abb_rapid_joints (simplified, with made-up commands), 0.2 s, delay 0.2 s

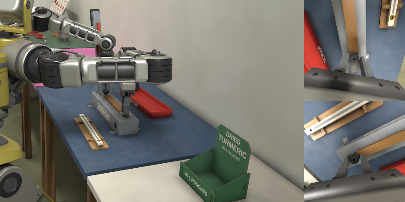R joints 99 56 -103 118 -88 83 -78, 387 -218 89, 0 0 -100, 66 75 0, 34. L joints 104 2 -114 69 112 -74 104, 493 -20 87, 0 0 -100, -68 73 0, 34. Torso joints 333. Base. Camera -693 -1089 640, 77 54 -35, 59 -80 8
T_ROB_R: MoveAbsJ [99.2,56.0,-102.7,117.8,-87.9,83.3,-77.7], v10, fine, tool0;
T_ROB_R: g_MoveTo 33.7;
T_ROB_L: MoveAbsJ [103.7,2.0,-114.1,69.2,112.0,-73.9,104.1], v10, fine, tool0;
T_ROB_L: g_MoveTo 33.8;
Set_torso [332.7];
Set_base [0.0,0.0,0.0];

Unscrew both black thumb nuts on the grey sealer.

T_ROB_R: MoveAbsJ [99.3,56.0,-103.0,117.7,-88.0,83.0,-60.3], v10, fine, tool0;
T_ROB_R: g_MoveTo 27.0;
T_ROB_L: MoveAbsJ [102.7,2.4,-112.4,69.1,110.3,-74.8,87.0], v40, fine, tool0;
T_ROB_L: g_MoveTo 26.3;
Set_base [0.1,0.0,0.0];
